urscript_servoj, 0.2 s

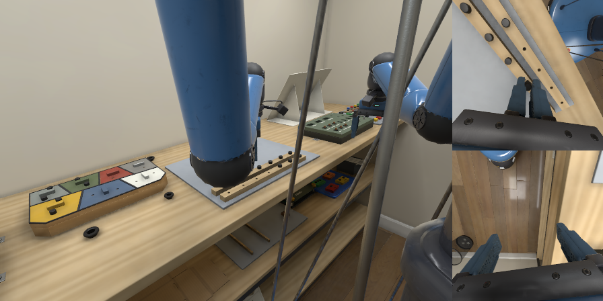R joints 20 9 103 0 -112 28, 456 -353 88, 0 0 -100, 74 67 0, 94. L joints -23 4 110 0 -113 97, 417 70 89, 0 -1 -100, -96 28 0, 12. Torso joints 778. Base. Camera -189 230 364, 92 -13 -38, -16 -98 -6
servoj([0.3518, 0.1534, 1.7960, 0.0031, -1.9509, 0.4845]) # right
rq_move(0) # right
servoj([-0.4031, 0.0622, 1.9124, 0.0086, -1.9711, 1.6986]) # left
rq_move(222) # left
set_torso([0.778])
set_base([0.000, 0.000, 0.0000])

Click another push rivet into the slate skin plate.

servoj([-0.2444, 0.0019, 1.9848, -0.0003, -1.9884, 1.6238]) # left
rq_move(254) # left
set_base([0.000, 0.000, -0.0002])
